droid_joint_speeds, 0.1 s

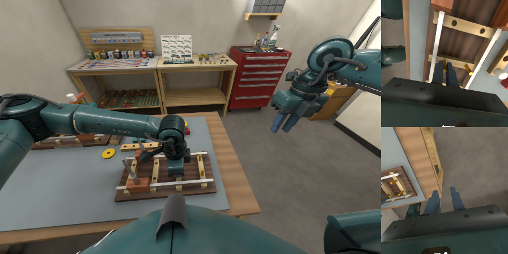R joints 109 72 -93 117 -78 100 -134, 378 -322 237, 0 0 -100, -2 -100 0, 30. L joints 90 19 -101 113 -95 80 5, 343 14 86, 0 0 -100, 100 -1 0, 9. Torso joints 438. Base. Camera 112 -8 512, 73 -7 -67, -10 -100 0

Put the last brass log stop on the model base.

[0.00, 0.00, 0.00, 0.00, 0.00, 0.00, 0.00, 0.73, -0.04, -0.01, -0.04, -0.01, -0.06, -0.04, 0.01, 1.00, 0.000, 0.000, 0.000, 0.00]
